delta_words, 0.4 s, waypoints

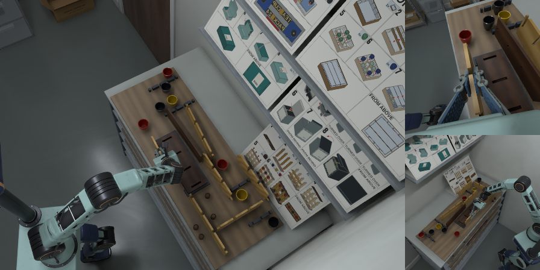R -81 1622 672, -25 75 61, 88 -8 46, 7. Base. Camera 1744, 6 90 43, 100 -7 0

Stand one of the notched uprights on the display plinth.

R right 28 up 20 near 26 tipnear 6 ccw 15 tipright 19 close 7
